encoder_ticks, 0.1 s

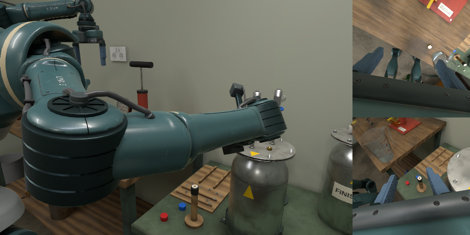R joints 102 136 -105 103 -40 71 -85, 228 -515 1008, 67 55 -50, 64 -77 1, 61. L joints 118 12 -97 72 -63 98 -120, 484 27 1175, 0 0 -100, 0 -100 0, 110. Torso joints 413. Base. Camera -317 -609 1231, 91 31 -29, 32 -95 0
3204,3599,850,3224,1598,2856,1078,61,3396,2186,945,2868,1328,3162,685,110,413,0,0,2048

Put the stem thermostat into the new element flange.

3158,3592,825,3352,1526,2679,1177,51,3396,2186,945,2868,1328,3162,685,110,413,0,0,2048
